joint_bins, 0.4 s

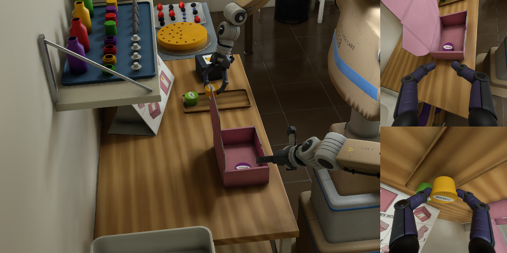R joints 72 57 -101 74 -37 9 -23, 476 -400 65, 34 30 -89, -67 75 0, 46, tips 0 -31 146, 0 31 146. L joints 39 69 -61 120 -31 -3 127, 375 205 173, 37 -69 -63, -93 -23 -30, 31, tips 0 24 146, 0 -24 146. Torso joints 587. Base. Camera 660 1454 1237, -4 -81 -59, -99 9 -6

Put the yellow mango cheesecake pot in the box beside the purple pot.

158 136 125 184 105 113 142 63 128 129 127 128 127 128 128 128 128 127 128 128 128 63 128 128 128 128 128 128 128 128 128 128
